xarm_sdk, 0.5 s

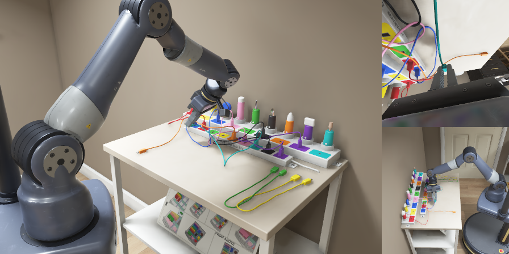R 476 338 82, -35 45 -82, -79 -62 0, 11. Base. Camera 151 -653 481, 29 88 -37, 95 -31 0
arm.set_servo_cartesian([475.7, 338.1, 81.5, 179.9, 34.7, -51.8])
arm.set_gripper_position(83)
base.move(0.0, 0.0, 0.0)

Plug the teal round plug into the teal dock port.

arm.set_servo_cartesian([527.9, 244.8, 132.7, 180.1, 14.1, -44.9])
arm.set_gripper_position(0)
base.move(-0.1, 0.1, 0.0)
